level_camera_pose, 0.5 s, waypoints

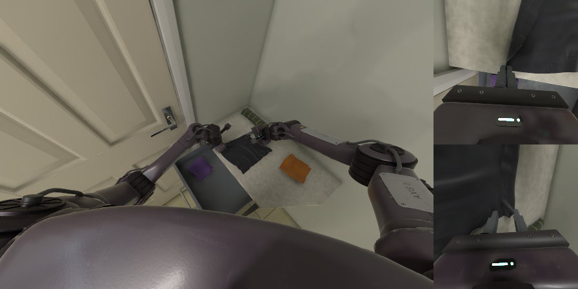R 202 699 500, -34 82 46, -48 -57 66, 33. L 4 696 432, 10 95 29, 61 17 -77, 2. Base. Head 9 57. Camera 1531, 0 84 54, 100 0 0
R551675375466582546452443566033 L501674358510595529561517423002 B500500500 E500500

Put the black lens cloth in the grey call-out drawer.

R548675379 L501674358510595529561517423005
